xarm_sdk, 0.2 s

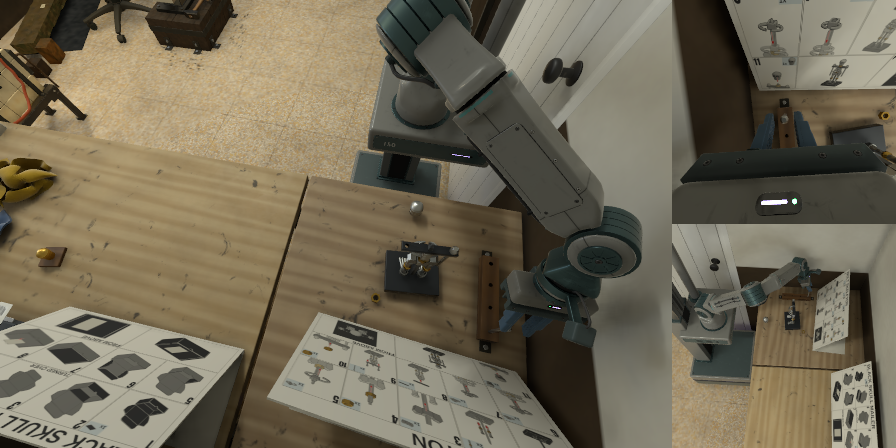R 633 205 955, 35 0 -94, 0 -100 0, 28. Base. Camera 760 -78 1526, -40 -11 -91, -21 98 -2
arm.set_servo_cartesian([632.6, 204.7, 954.5, -180.0, -20.5, -0.1])
arm.set_gripper_position(218)
base.move(0.0, 0.0, 0.0)

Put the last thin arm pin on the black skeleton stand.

arm.set_servo_cartesian([632.7, 204.8, 942.4, -180.0, -20.5, -0.1])
base.move(-0.1, -0.1, 0.0)
